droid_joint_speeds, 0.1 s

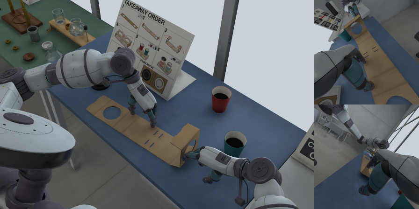R joints 87 73 -53 115 138 -58 -69, 589 -209 65, 0 48 -88, 0 88 48, 53, tips 21 8 153, 22 108 155, 9 54 93. L joints 101 46 -59 108 94 -78 -33, 679 102 26, 0 7 -100, -1 100 7, 53, tips 22 -7 153, 21 -108 154, 8 -55 93. Torso joints 268. Base. Camera 9 -501 1067, 54 42 -73, 62 -79 0

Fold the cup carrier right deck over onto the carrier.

[-0.19, -0.18, 0.04, 0.02, 0.16, 0.23, -0.13, 0.56, 0.000, 0.000, 0.000, 0.000, 0.000, 0.000, 0.000, 0.000, 0.000, 0.00, 0.00, 0.00, 0.00, 0.00, 0.00, 0.00, 0.55, 0.000, 0.000, 0.000, 0.000, 0.000, 0.000, 0.000, 0.000, 0.000, 0.000, 0.000, 0.000, 0.00]
